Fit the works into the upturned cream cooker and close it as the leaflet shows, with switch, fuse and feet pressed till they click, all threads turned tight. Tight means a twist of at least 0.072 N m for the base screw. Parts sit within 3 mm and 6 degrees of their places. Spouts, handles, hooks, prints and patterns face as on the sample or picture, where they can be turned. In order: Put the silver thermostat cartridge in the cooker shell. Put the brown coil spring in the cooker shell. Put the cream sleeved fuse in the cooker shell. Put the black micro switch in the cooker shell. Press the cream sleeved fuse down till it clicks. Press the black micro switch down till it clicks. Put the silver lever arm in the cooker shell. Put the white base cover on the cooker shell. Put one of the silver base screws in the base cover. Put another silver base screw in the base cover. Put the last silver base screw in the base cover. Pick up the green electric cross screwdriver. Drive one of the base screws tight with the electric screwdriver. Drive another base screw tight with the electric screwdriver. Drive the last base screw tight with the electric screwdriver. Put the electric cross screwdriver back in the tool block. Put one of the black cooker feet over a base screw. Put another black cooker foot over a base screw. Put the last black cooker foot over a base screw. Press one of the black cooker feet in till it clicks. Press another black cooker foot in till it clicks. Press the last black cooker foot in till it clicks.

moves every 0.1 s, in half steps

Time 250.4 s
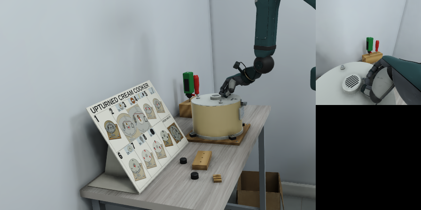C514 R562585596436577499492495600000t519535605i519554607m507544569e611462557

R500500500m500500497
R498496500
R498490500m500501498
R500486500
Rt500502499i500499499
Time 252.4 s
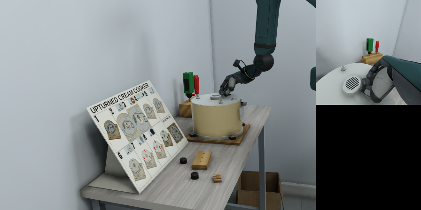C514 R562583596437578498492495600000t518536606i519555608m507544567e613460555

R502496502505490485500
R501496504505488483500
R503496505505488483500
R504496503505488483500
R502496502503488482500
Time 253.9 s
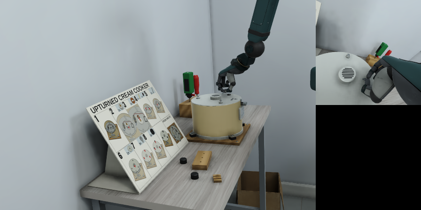C514 R565581599479598497452492587000t518536606i519555608m507544567e619453550

R504498503508484487500
R504498503508484487500
R502498502508484487500
R502498502508484487500
R504498501510482490500
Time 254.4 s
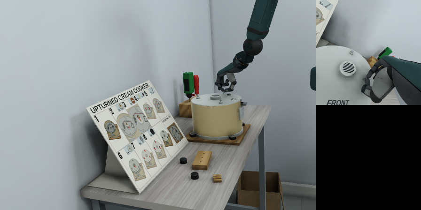C514 R567581600491600503438492578000t518536606i519555608m507544567e620452549

R504498501512482490500
R502498500512484490500
R502498500512484490500
R504498501512484490500
R504500501512484490500
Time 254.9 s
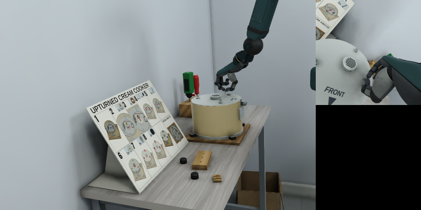C514 R568580600498599513425490566000t518536606i519555608m507544567e620452548

R502500500512484490500
R502500500512484490500
R504498501514484490500
R504500499514484492500
R504500499516484493500
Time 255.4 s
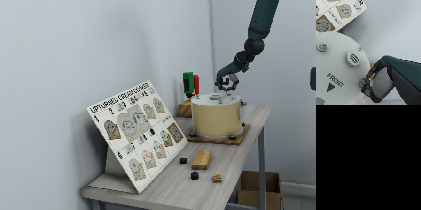C514 R569580601504597524416490553000t518536606i519555608m507544567e620452548

R502500498516484493500
R502500498516484493500
R504500499515486495500
R504500499515486495500
R504500499516484493500
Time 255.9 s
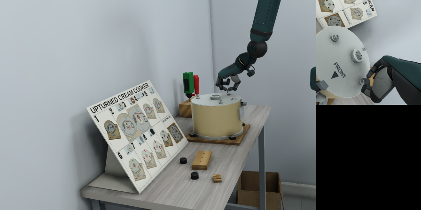C514 R570580601505592540408489537000t518536606i519555608m507544567e619452548

R504500499516486493500
R504500499513488494500
R502500500511492496500
hold
hold
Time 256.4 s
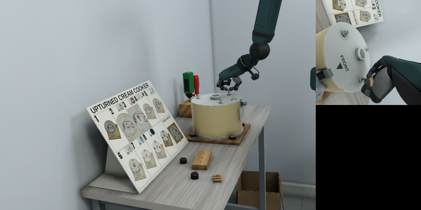C514 R571580602505587550404490527000t518536606i519555608m507544567e619453548

R500500500500500500500
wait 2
R500500500500498498500
R500500500501496496500
hold
R500500500502498498500
R500500500503496496500
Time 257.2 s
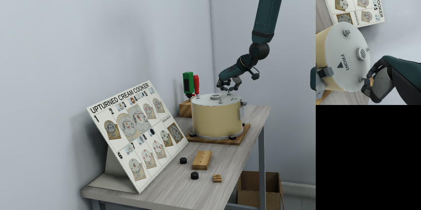C514 R571580602506586551404491525000t518536606i519555608m507544567e618453548

R500500500501496496500
R498498500501498496500
R500500500501498496500
R500500500501496496500
hold
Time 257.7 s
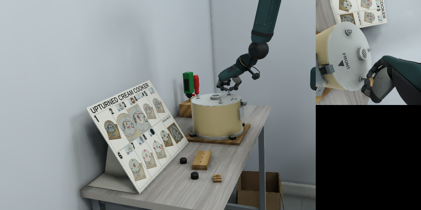C514 R571580602507585552403495522000t518536606i519555608m507544567e619452548

R500500500502498498500
R500502500502496498500
hold
R500502500500498498500
hold
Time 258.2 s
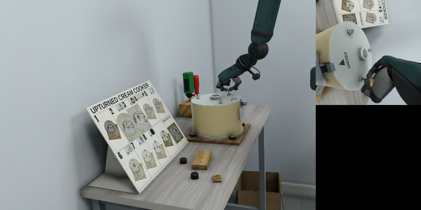C514 R571580602508584553402496520000t518536606i519555608m507544567e618453548

hold
hold
R500502500
R500504500
hold
R500502500
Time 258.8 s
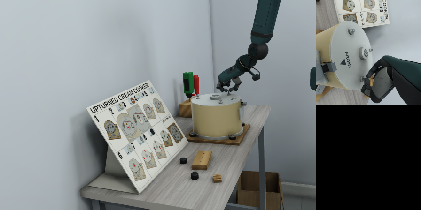C514 R571581602508584553402497520000t518536606i519555608m507544567e618453549

R500502502
R500502502
R500502500
hold
hold
R500500500502500500500
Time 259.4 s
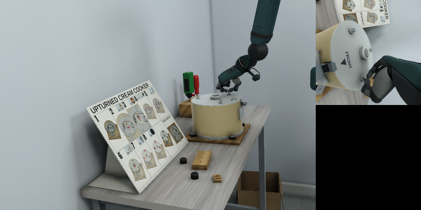C514 R571581602508584553402496520000t518536606i519555608m507544567e618453549

R500500500504500503500
R500500498504498503500
R500500498504498501500
R500500500504498501500
R500500500504498503500
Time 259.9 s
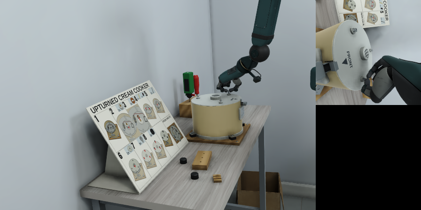C514 R571581602506582557402494518000t518536606i519555608m507544567e617454549

R500500500504498503500
R500500500504498503500
R500500500504498503500
R500502498504498503500
R500502498506498503500
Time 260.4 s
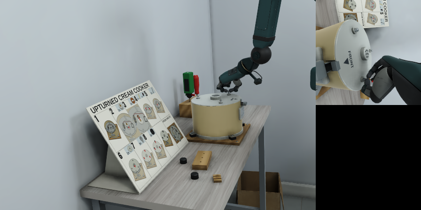C514 R570581602503580560402491517000t518536606i519555608m507544567e616455550

hold
R500500500504498501500
R500500500504498503500
R500500498504500503500
R500500500504500503500
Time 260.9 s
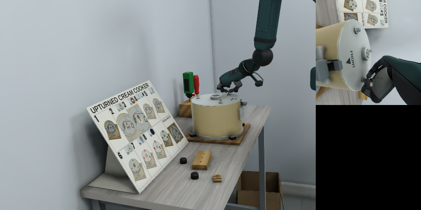C514 R570581602501578563402489515000t518536606i519555608m507544567e615456551

R500500500
hold
hold
R500500500502498500500
R502500500504498501500
R502500498506498503500
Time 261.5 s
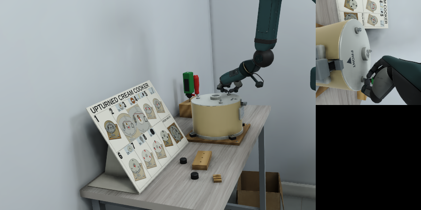C514 R570581602500576564402488514000t518536606i519555608m507544567e615456551

hold
R500502498504500503500
R500502500504500503500
R500502500504498501500
R500500500504498501500
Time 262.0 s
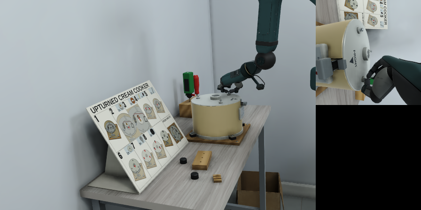C514 R571582602498574567402485513000t518536606i519555608m507544567e613458553

R500500498506500503500
R502502498506500503500
hold
R500500500504500501500
hold
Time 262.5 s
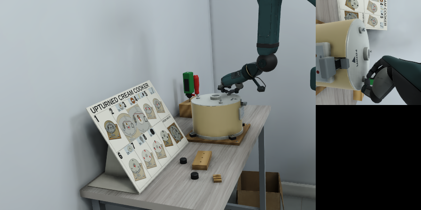C514 R571582601496571570402483512000t518536606i519555608m507544567e612459554

hold
R500500500500500500500i500498500m500500501
Rt500501500i500499500m500500501
Rt500499500i500501500m500500499
Rt500496501i500504500m500500499
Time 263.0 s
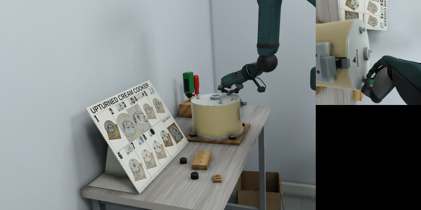C514 R571582601496571570402483511000t518535606i519555608m507544568e612459554

Rt500494501i499506500
Rt500496500i499508500m500500503
Rm500500505
Rm499500506
hold
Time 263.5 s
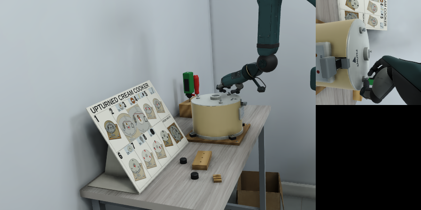C514 R571582601496571570402483511008t518531606i518564608m507543571e612459554

hold
R500492500m500500501
R500484500m500500501
R500478498
R500476498
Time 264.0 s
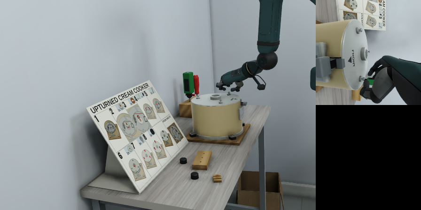C514 R571579601496571570402483511008t518531606i518564608m506543574e614457552

R500474500
R500478502
R500486500
hold
R500500500
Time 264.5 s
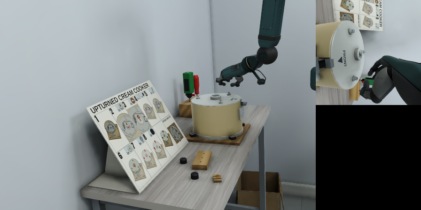C514 R571574601496571570402483511008t518531606i518564608m506543574e617453549

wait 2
Rt500497505i499504506m500500505
Rt500486514i499516515m499504521
Rt501474517i501530516m498525542
Rt499465512i506533509m498549544
Rt499471503i506523501m500557528
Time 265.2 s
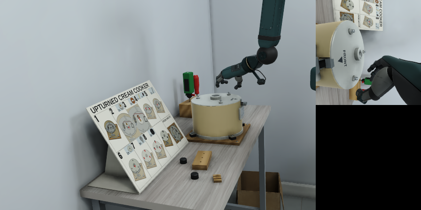C514 R571574601496571570402483511060t518505624i519595626m504565616e617453549

Rt497483499i505509500m502537509
Rt498493498i503504499m502520500
hold
hold
hold
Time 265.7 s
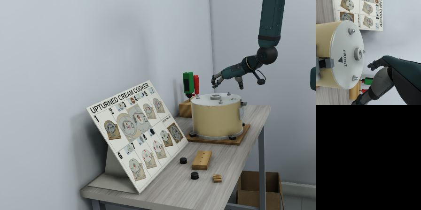C514 R571574601496571570402483511096t516488623i524604625m506606625e617453549

Ri500502499
hold
hold
hold
hold
R494496513498502502500t500504501i500501500m500497500
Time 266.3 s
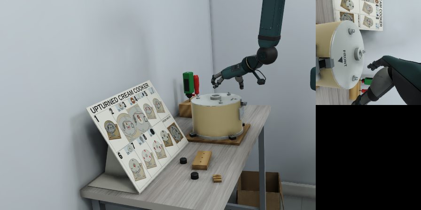C514 R571574601496571570402483511096t515488623i524602626m506606625e617453549

R484490530494506501500t500518502i500491500m500487500
R472484550488508500500
R463478566484512501500t500514500i500491499m501488500
R457474579482514501500t500504499i500492499
R453470589480516500500t500503500i500496500m500495500
